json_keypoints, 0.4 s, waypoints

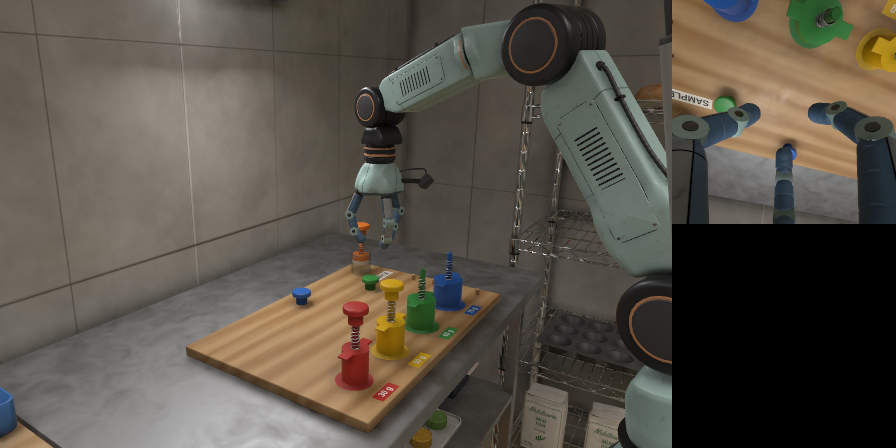R 487 -99 179, -1 0 -100, 10 99 0, 51, tips 0 -33 146, 29 17 147, -29 17 147. Base. Camera -92 721 477, 62 -74 -26, -76 -64 0
{"arm": {"points": [489.1, -99.7, 298.7, 483.7, -134.7, 178.7, 490.9, -64.2, 178.7], "thumb": [0.0, -33.0, 146.2], "index": [28.8, 17.1, 146.9], "middle": [-29.2, 17.0, 146.9]}, "base": [0.0, 0.0, 0.000]}

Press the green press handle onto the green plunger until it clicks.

{"arm": {"points": [556.2, -171.0, 242.2, 551.7, -206.6, 122.4, 558.9, -136.2, 122.1], "thumb": [0.0, -32.9, 145.7], "index": [28.7, 17.1, 146.9], "middle": [-29.2, 16.9, 146.9]}, "base": [-0.2, 0.2, 0.000]}
